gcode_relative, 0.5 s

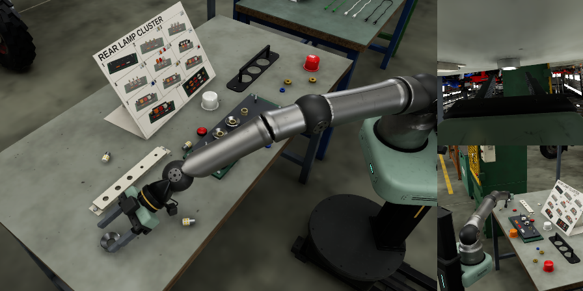R 859 428 41, 72 52 -46, -59 81 0, 66. Base. Camera 566 834 810, 4 -69 -73, -100 -7 1

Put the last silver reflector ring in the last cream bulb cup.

G91 G1 X0.2 Y-0.5 Z-18.9
